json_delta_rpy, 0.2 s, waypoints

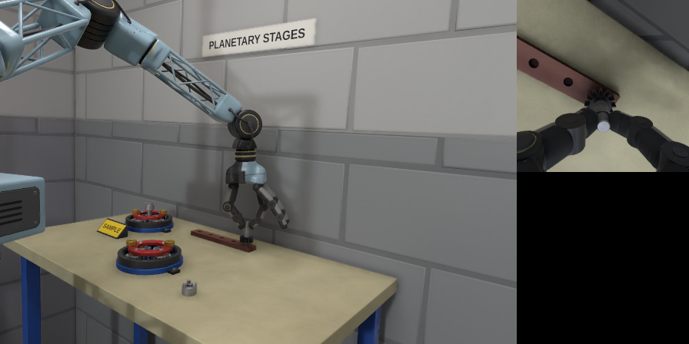R 774 -211 82, 1 -7 -100, 16 -98 7, 6, tips 0 -16 175, 30 108 169, 0 14 178, -30 108 169. Base. Camera -239 -569 348, 94 31 -11, 32 -95 5

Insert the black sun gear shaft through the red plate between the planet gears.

{"arm": {"position": {"x": -0.8, "y": 0.5, "z": 12.8}, "grip": 0.00, "thumb": {"thumb_x": 0.0, "thumb_y": 22.6, "thumb_z": -10.8}, "index": {"index_x": 0.0, "index_y": -8.0, "index_z": 5.0}, "middle": {"middle_x": 0.0, "middle_y": -34.8, "middle_z": -18.9}, "ring": {"ring_x": 0.0, "ring_y": -8.0, "ring_z": 5.0}}}
